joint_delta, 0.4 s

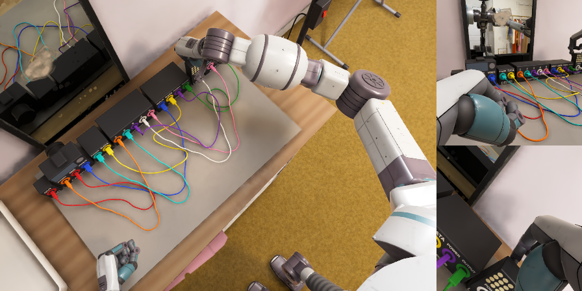R joints 79 42 -51 88 39 -70 24, 881 -294 128, 6 -17 -98, 99 15 3, 29, tips 21 21 153, 23 86 154, 9 55 92. L joints 14 20 20 125 64 -72 2, 557 271 82, 14 -60 -79, -96 11 -26, 0, tips 47 -78 126, 30 -53 81, 7 -50 80. Torso joints 479. Base. Camera 374 84 1095, 22 -22 -95, -70 -71 0

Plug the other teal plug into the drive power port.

R501499500499503500497503t500500500i499507500m500500500 Lt499498500i500501499m500500500 B500500500
